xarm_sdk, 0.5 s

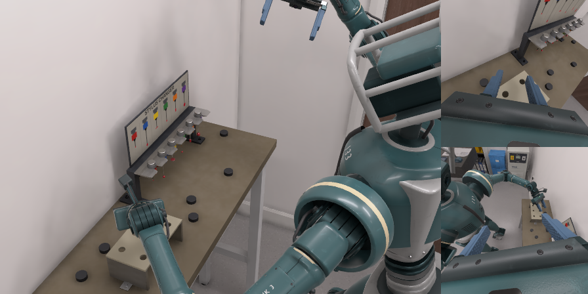R 377 -80 532, -21 77 -61, 89 41 21, 110. L 534 308 140, 70 -43 -57, -52 -85 0, 48. Base. Camera -194 880 982, 51 -63 -59, -78 -63 1
right.set_servo_cartesian([377.4, -80.3, 531.6, 160.7, -50.1, 129.7])
right.set_gripper_position(850)
left.set_servo_cartesian([534.0, 307.9, 139.9, 179.7, -55.0, -31.3])
left.set_gripper_position(372)
base.move(0.0, 0.0, 0.0)

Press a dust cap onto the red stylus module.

right.set_servo_cartesian([377.5, -80.3, 531.5, 160.8, -50.1, 129.7])
left.set_servo_cartesian([547.9, 434.8, 114.8, 180.4, -55.0, -25.2])
base.move(0.1, -0.1, 0.0)
